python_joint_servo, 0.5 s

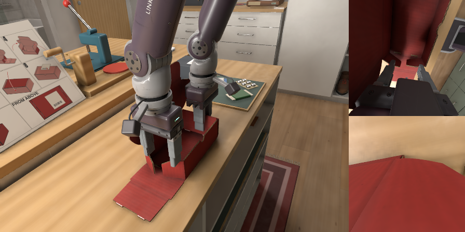R joints -16 55 7 97 1 23 15, 443 -77 38, 0 0 -100, -1 -100 0, 29. L joints -10 46 15 93 2 27 -83, 452 113 69, 0 -1 -100, -100 2 0, 62. Torso joints 727. Base. Camera 206 411 407, 48 -70 -53, -85 -52 -7
right.servo_j([-0.271, 0.952, 0.120, 1.685, 0.019, 0.402, 0.267])
right.gripper.move(0.029)
left.servo_j([-0.174, 0.798, 0.266, 1.623, 0.029, 0.470, -1.445])
left.gripper.move(0.062)
torso.move(0.727)
base.move(0.000, 0.000, 0.000)

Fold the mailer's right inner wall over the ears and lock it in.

right.servo_j([-0.385, 0.974, 0.102, 1.620, -0.338, 0.567, 0.694])
right.gripper.move(0.022)
left.servo_j([-0.176, 0.805, 0.278, 1.629, 0.003, 0.434, -1.424])
